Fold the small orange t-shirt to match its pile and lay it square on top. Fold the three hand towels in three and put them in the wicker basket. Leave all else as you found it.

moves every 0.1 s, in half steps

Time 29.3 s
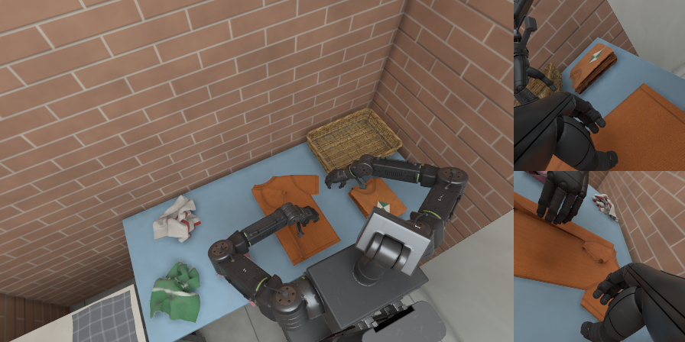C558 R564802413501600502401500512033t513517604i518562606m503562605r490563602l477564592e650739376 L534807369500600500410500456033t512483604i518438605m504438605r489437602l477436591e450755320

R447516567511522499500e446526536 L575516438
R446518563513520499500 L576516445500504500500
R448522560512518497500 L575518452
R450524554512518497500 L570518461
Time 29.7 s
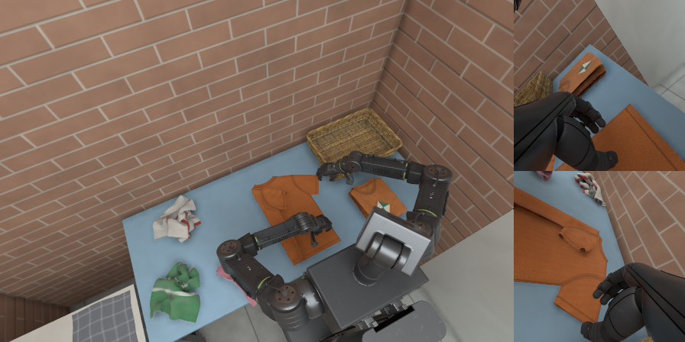C558 R555805425502600508403500523033t513517604i518562606m503562605r490563602l477564592e641743381 L546809360500600500409500458033t512483604i518438605m504438605r489437602l477436591e456761322

R456524547510516498500 L561520469
R461524540508514498500 L552520478
R467526533506510499500 L542522485
R473528526506508499500 L533522491
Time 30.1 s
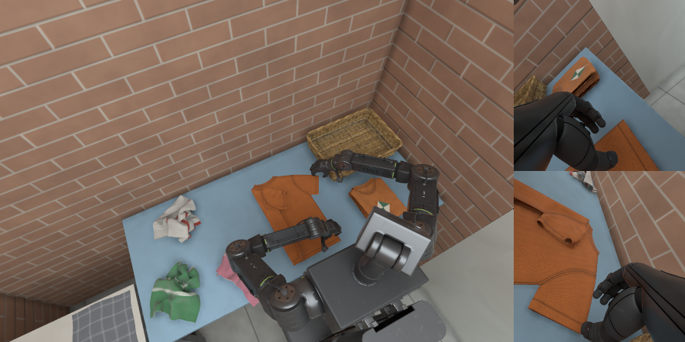C558 R549809433504599511405500531033t513517604i518562606m503562605r490563602l477564592e633747385 L555813357500600500409499458033t512483604i518438605m504438605r489437602l477436591e463767324

R475532523504506500500 L529524495
R478534519504506500500 L523526498
R483536515504506498500 L522526499
R487534510 L517526499
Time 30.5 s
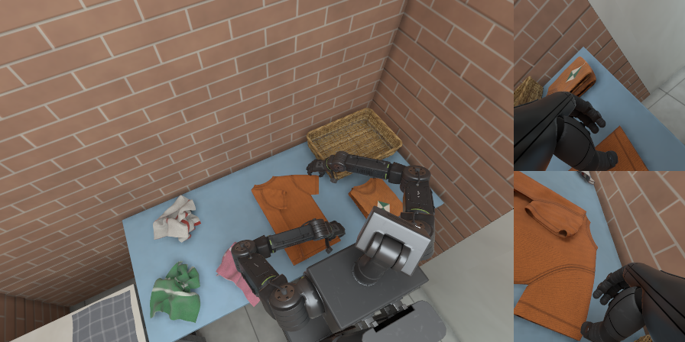C558 R546815436505599513406500534033t513517604i518562606m503562605r490563602l477564592e627751386 L559817357500600500409500458033t512483604i518438605m504438605r489437602l477436591e467770325

R491528509 L513522499
R493522503 L508518498
hold
hold
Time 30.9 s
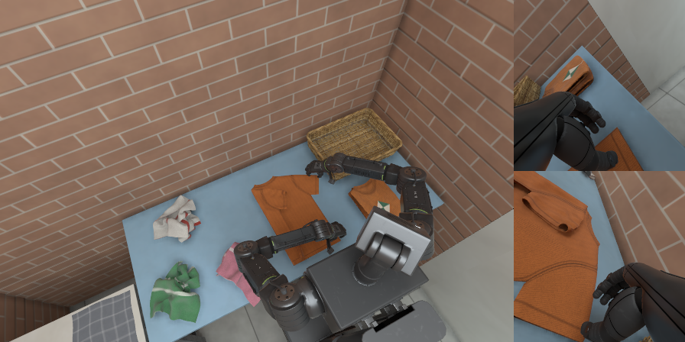C558 R545818437505599513406500535033t513517604i518562606m503562605r490563602l477564592e625753386 L561820357500600500409500458033t512483604i518438605m504438605r489437602l477436591e469771324

R499502498
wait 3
R498504496 L499504498
R499508498 L499508498
R499512498 L499512498
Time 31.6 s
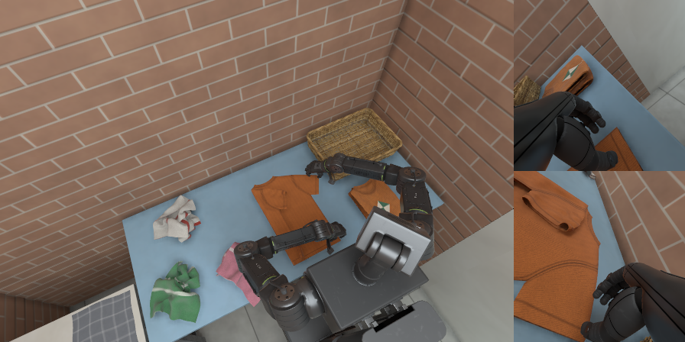C558 R545819438505599513406500535033t513517604i518562606m503562605r490563602l477564592e624753386 L561820357500600500409500458033t512483604i518438605m504438605r489437602l477436591e469772324

R499514498 L499514498e498494505
R499514498 L498514501e498494505
R499516498 L498514501
R499514498 L499514498
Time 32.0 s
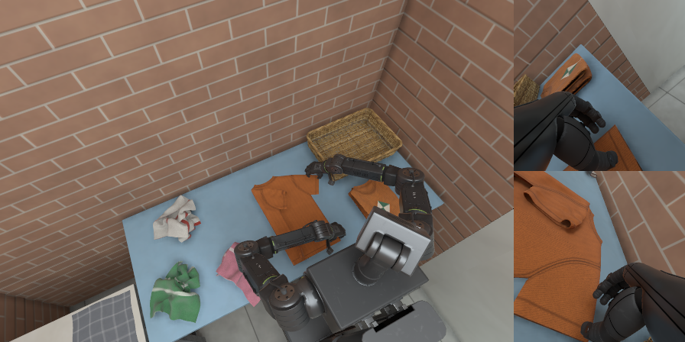C558 R545822438505599513406500535033t513517604i518562606m503562605r490563602l477564592e624754386 L561822358500600500409500458033t512483604i518438605m504438605r489437602l477436591e469771325

R499514498 L499514498
R499514498 L499514498
R499516498 L499514498
R499516498 L499514498
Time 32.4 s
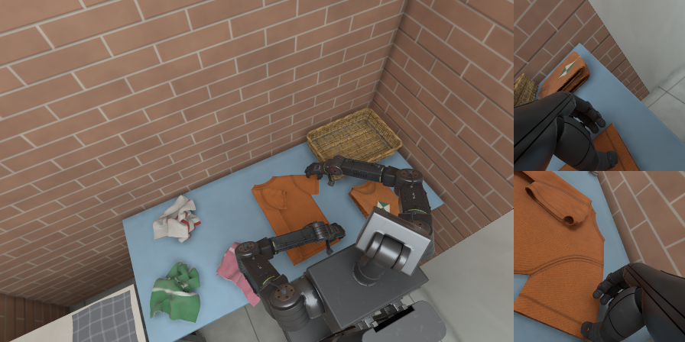C558 R545824438505599513406500535033t513517604i518562606m503562605r490563602l477564592e623755386 L561825358500600500409500458033t512483604i518438605m504438605r489437602l477436591e470772324

R499516498 L499514498
R499514498 L499514498502502499500
R499514498 L499514498
R497514499 L497514499
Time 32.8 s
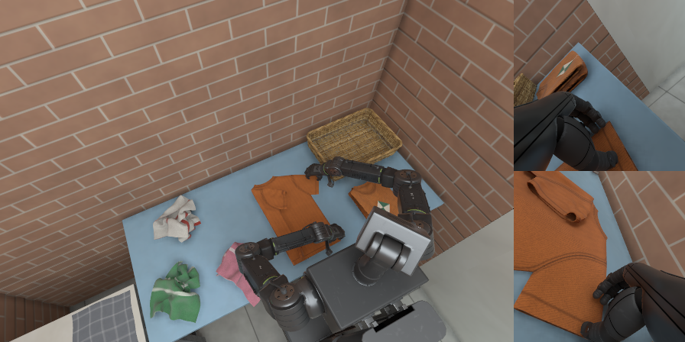C558 R545826438505599513406500535033t513517604i518562606m503562605r490563602l477564592e622756386 L561827358500600500409500459033t512483604i518438605m504438605r489437602l477436591e470773324

hold
R499506498 L499506498
hold
hold
hold
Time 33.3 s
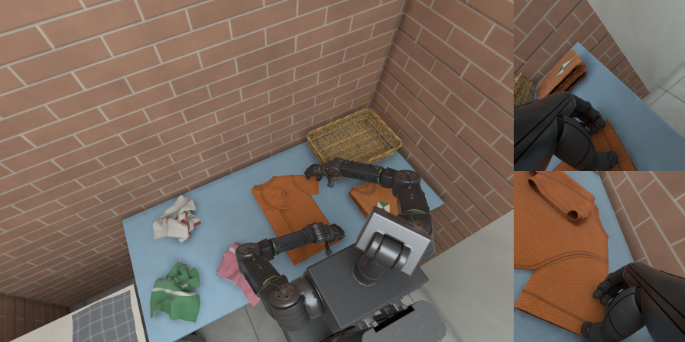C558 R545827438505599513406500535033t513517604i518562606m503562605r490563602l477564592e621757386 L561828358500600500409500459033t512483604i518438605m504438605r489437602l477436591e470773323

R499500498
hold
R499498498
hold
hold
R499500498
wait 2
L499502498
R499504498 L499504498
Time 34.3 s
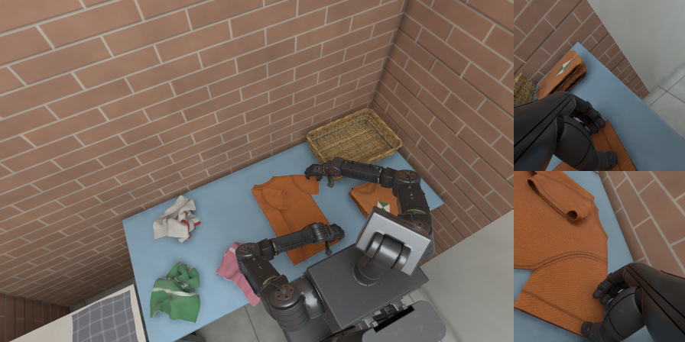C558 R545827438505599513406500535033t513517604i518562606m503562605r490563602l477564592e621757386 L561828358500600500409500459033t512483604i518438605m504438605r489437602l477436591e470773323

R499506498 L499506498
R499506498 L499508498
R499506498 L499508498
R499506498 L499508498
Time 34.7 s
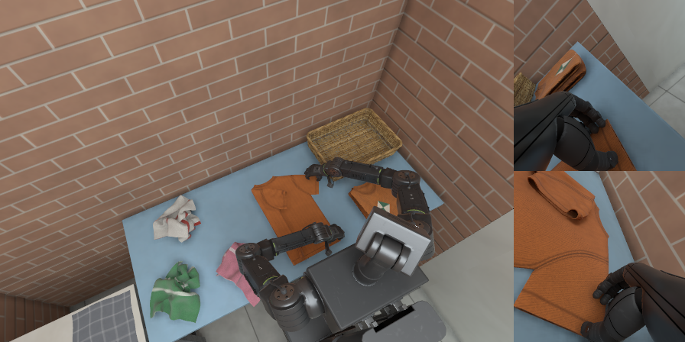C558 R545828438505599513406500535032t513517604i518562606m503562605r490563602l477564592e621757386 L561828358500600501409500459033t513484604i518438605m504438605r489437602l477436591e470773323

R500508500 L499508498
R500508500
R500508500500500500500
hold
hold
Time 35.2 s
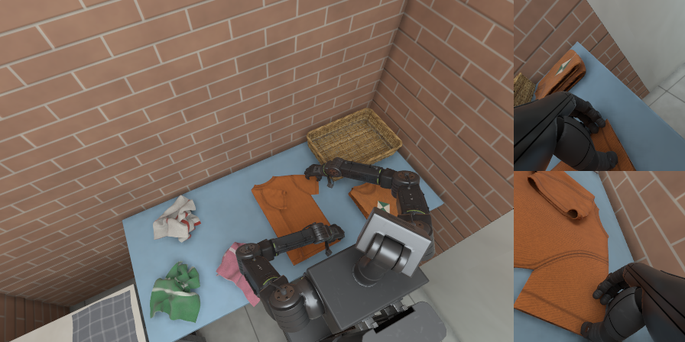C558 R545828438504599513406499535032t513516604i518561605m503562605r490563602l477564592e620757385 L561828358500600501409500459033t512484604i518438605m504438605r489437602l477436591e470773323

Rt500502500i500498500m500498500r500498500l500498500 Lt501498500i500501500m500502500r500503500l500503500
R497506499t500505500i500495500m500495500r500495500l500495500 L496506497t500495500i500504500m500505500r500506500l500506500
R496506500m500495500 L493506494
R494506501t500505500i500495500m500495500r500495500l500495500 L490506493i500504500m500505500r500506500l500505500
R492506502t500504500i500494500m500495500r500495500l500495500 L490506493t500496500i500504500m500505500r500506500l500505500
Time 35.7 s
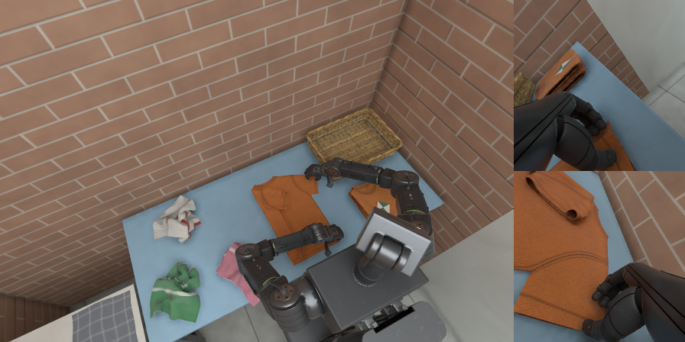C558 R544828439504599513406499535024t512521604i518557605m503557605r490558602l477559592e620757386 L560828358500600501409500459025t512480604i518442605m504443605r489443602l477442591e470773323

R492506502t500504500i500494500m500495500r500495500l500495500 L489506494t501496500i500504500m500505500r500506500l500505500
R492506502t500504500i500494500m500495500r500495500l500495500 L489506494t501497500i500504500m500505500r500506500l500505500
R492506502t500504500i500494500m500495500r500495500l500495500 L489506494t501497500i500504500m500505500r500506500l500505500
R492506502t500504500i500494500m500495500r500495500l500495500 L489508494t500498500i500504500m500505500r500506500l500505500
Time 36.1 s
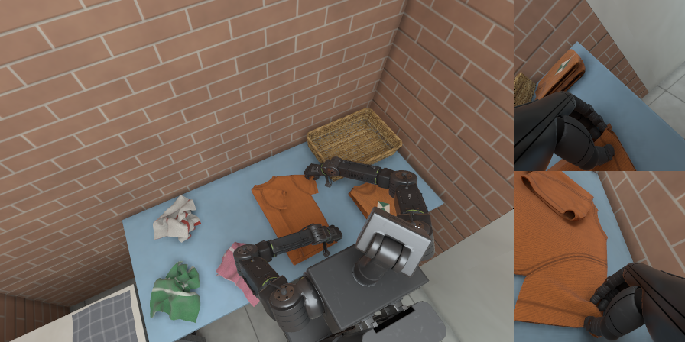C558 R542828439504599513406499535014t512524604i518551606m503551605r490552602l477553592e618758386 L558828357500600501409500459015t512475604i518447605m504449605r489451603l476448591e468773322

Rt500505500i500494500m500495500r500495500l500495500 Lt500498501i500504500m500505500r500506499l501505500
Rt500505500i500494500m500494500r500495500l500495500 L494506496t500498501i500504500m500505500r500506499l501505500
Rt500505500i500494500m500494500r500495500l500495500 Lt500498501i500504500m500505500r500506500l500505500
Rt500506500i500493499m500494500r500495500l500495500 Lt500497500i500504500m500505500r500505500l500505500
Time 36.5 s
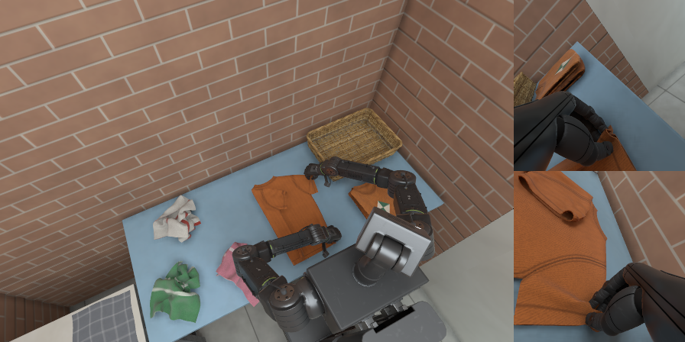C558 R541828439504599513406499535003t512529605i518545606m503544606r490546602l477547592e617758386 L558828357500600501409501459006t512471604i518451605m504454605r489458602l477454592e467773322

R501508497t500506500i500493498m500494500r500495500l500495500 Lt500496500i500505500m500505500r500504500l500505500
Rt500507499r500495500l500494500 Lt500495500i500505500m500506500l500505500
Rt502516494i499491496m501494497r500495500 Lt500494500i500505500m500506500
Rt504532485i497482492m501490494 Li500506499m500505499
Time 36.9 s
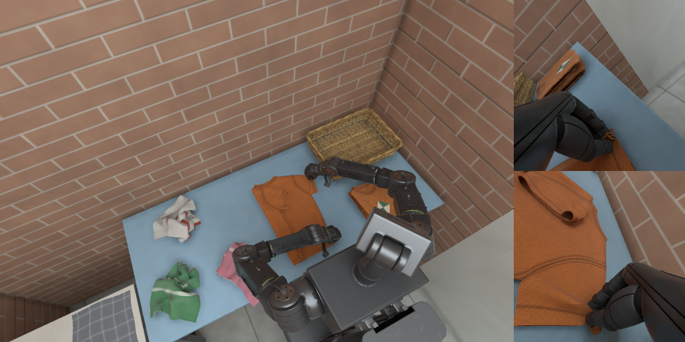C558 R541828439505599513406500535000t512530606i519542605m503542607r489540602l476540592e617758386 L558828357500600501409501459001t512470605i518455606m503458606r489461602l476460592e467773322

Rt507543473i496476486m502486491 Lt500498499i500507498m500501499
Lt501488497i499506498m500505498
L496510497t503473488i498513494m501509495
Lt505461478i497520490m501513493
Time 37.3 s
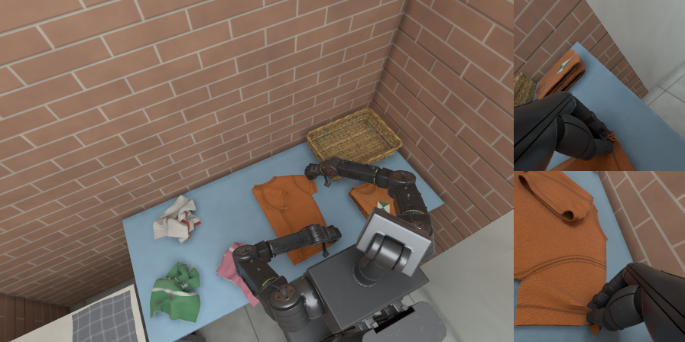C558 R541828439505599513406500535000t512532605i518541605m503541606r490538602l477539592e617758386 L558828357500600501409500459000t512470605i517457606m504459606r489461602l476460592e467773322

Ri496476486 Lt507458473i498524487m501514491
Lm500514492
hold
Lt506459474i497524487
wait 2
R496494497500498500500 L496504497499498498500
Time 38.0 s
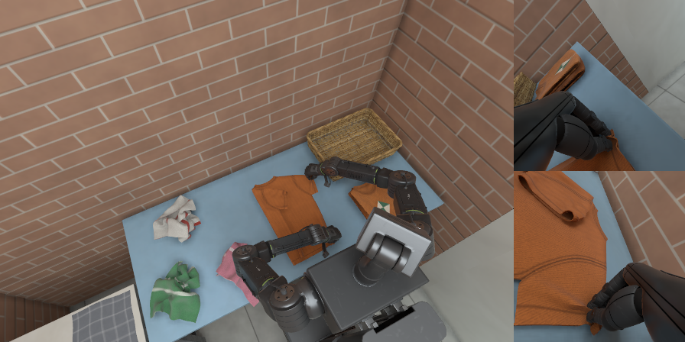C558 R541828439505599513406500535000t512532605i518541605m503541606r490538602l477539592e617758386 L558828356500600501409501459000t513468605i518456606m503459606r489461602l476460592e467773321

R494482496498494501500 L495498498500498496500
R488462493498488501500 L492490497501498493500
R481448489500482500500 L490482493503498492500
R477442484500480500500t506540474 L489478492505498491500
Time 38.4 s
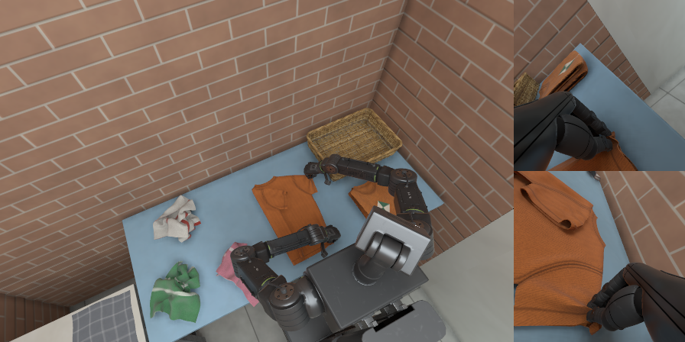C558 R540823439504599513404500529000t513532605i518541605m503541606r490538602l477539592e618756387 L557827356503600501409504458000t513468605i518456606m503459606r489461602l476460592e465773320

R474446483500478500500 L489478492504500489500
R470452483500476500500 L488480493504500489500
R467458482500476500500 L488484493504500489500
R462462480501474497500 L488486493506500489500
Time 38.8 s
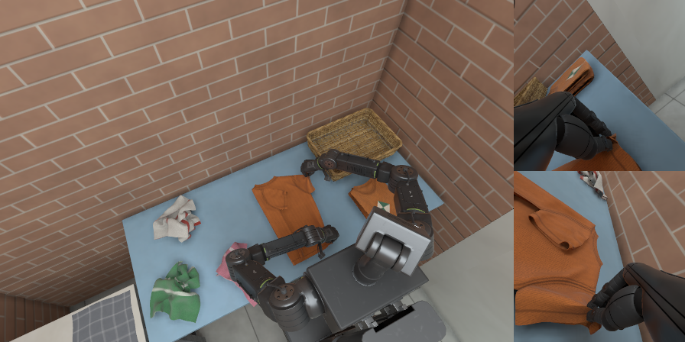C558 R535814436502599514401500516000t512532605i518541605m503541606r490538602l477539592e617753389 L555823356509600504410510458000t513468605i518456606m503459606r489461602l476460592e461772317

R459464479501474497500 L487488491506500489500
R456466477500472496500 L485488492507500488500
R453468476502472495500 L484490490507500486500
R449472471502470495500 L482492491507500486500
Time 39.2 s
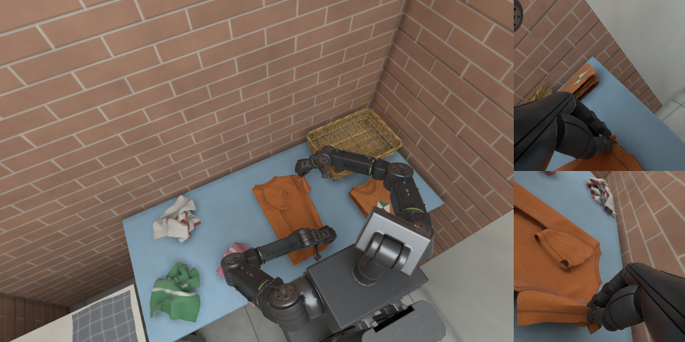C558 R528808433502599514400502500000t512532605i518541605m503541606r490538602l477539592e612751391 L553820355516598507411518459000t513468605i518456606m503459606r489461602l476460592e457771313

R447476472504470494500 L482494491507500486500
R447480472504472494500 L482496491507500486500
R450486473504474494500e450486510 L484498490505500487500
R458490476504478494500 L487500491504500489500
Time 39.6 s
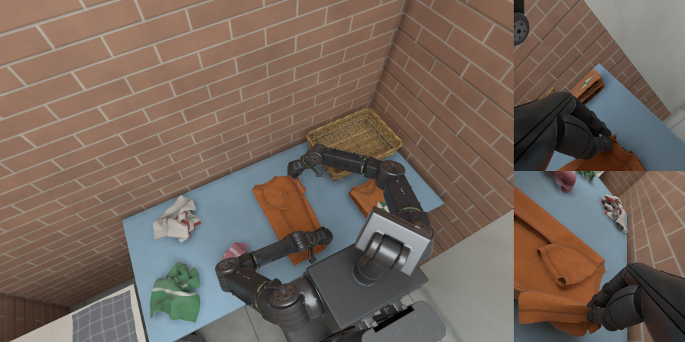C558 R519804429503599517402506483000t512533605i518541605m503541606r490538602l477539592e604749392 L550819353525596511413527459000t513468605i518456606m503459606r489461602l476460592e453771309

R467494482503482496500 L490500493505500491500
R481496489 L496502495
R490498493502494499500
R498500496
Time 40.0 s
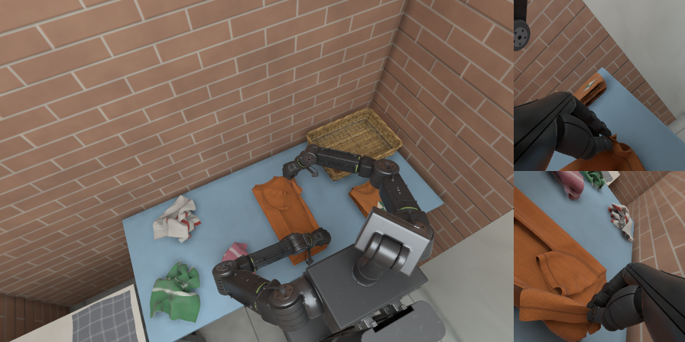C558 R514803427503598518403508475000t512533605i518541605m503541606r490538602l477539592e600748393 L549819353528595512414531460000t513468605i518456606m503459606r489461602l476460592e451770307

R501502497
hold
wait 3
R503502496 L502502499
hold
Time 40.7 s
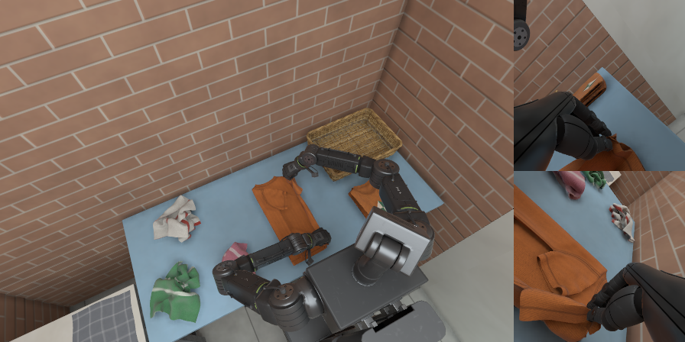C558 R515804427504598519403508475000t512533605i518541605m503541606r490538602l477539592e600748393 L549819353528595513414531460000t513468605i518456606m503459606r489461602l476460592e451770307

hold
hold
L501502497
hold
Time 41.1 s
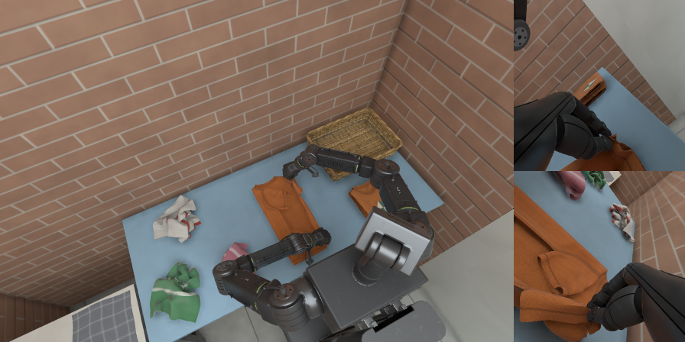C558 R515804427504598519403508475000t512533605i518541605m503541606r490538602l477539592e600748393 L549819353528595512414531460000t513468605i518456606m503459606r489461602l476460592e451770307

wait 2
R499502498
R490502493503498496500 L496502497501500497500
R479502488507496492500 L493502494502500495500
R462504480511492486500 L488504493505500491500
